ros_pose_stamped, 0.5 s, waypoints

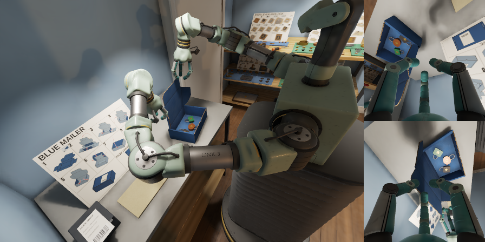R 575 -74 297, 19 10 -98, -62 78 -4, 26, tips 0 -21 146, 18 10 146, -18 11 147. L 556 182 216, 17 -30 -94, 18 95 -27, 26, tips 0 21 146, 18 -10 147, -18 -10 147. Base. Camera 94 581 677, 48 -59 -65, -84 -53 -13
right_pose: {position: {x: 0.5752, y: -0.0738, z: 0.2972}, orientation: {x: -0.330, y: 0.938, z: 0.015, w: 0.108}}
right_gripper: {position: 0.0257}
right_thumb: {thumb_x: 0.0000, thumb_y: -0.0211, thumb_z: 0.1463}
right_index: {index_x: 0.0180, index_y: 0.0101, index_z: 0.1463}
right_middle: {middle_x: -0.0179, middle_y: 0.0105, middle_z: 0.1466}
left_pose: {position: {x: 0.5555, y: 0.1818, z: 0.2156}, orientation: {x: 0.075, y: 0.982, z: -0.144, w: 0.098}}
left_gripper: {position: 0.0257}
left_thumb: {thumb_x: 0.0000, thumb_y: 0.0210, thumb_z: 0.1464}
left_index: {index_x: 0.0177, index_y: -0.0105, index_z: 0.1467}
left_middle: {middle_x: -0.0184, middle_y: -0.0100, middle_z: 0.1466}
base: {forward: 0.0000, left: 0.0000, turn_left: 0.000}

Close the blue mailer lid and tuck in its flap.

right_pose: {position: {x: 0.6012, y: -0.0126, z: 0.3150}, orientation: {x: -0.344, y: 0.933, z: -0.021, w: 0.102}}
right_gripper: {position: 0.0270}
right_thumb: {thumb_x: 0.0000, thumb_y: -0.0218, thumb_z: 0.1468}
right_index: {index_x: 0.0179, index_y: 0.0094, index_z: 0.1463}
right_middle: {middle_x: -0.0180, middle_y: 0.0107, middle_z: 0.1465}
left_pose: {position: {x: 0.5670, y: 0.1866, z: 0.1994}, orientation: {x: 0.074, y: 0.981, z: -0.153, w: 0.093}}
left_gripper: {position: 0.0262}
left_thumb: {thumb_x: 0.0000, thumb_y: 0.0209, thumb_z: 0.1464}
left_index: {index_x: 0.0178, index_y: -0.0107, index_z: 0.1466}
left_middle: {middle_x: -0.0182, middle_y: -0.0094, middle_z: 0.1462}
base: {forward: 0.0001, left: -0.0001, turn_left: 0.000}
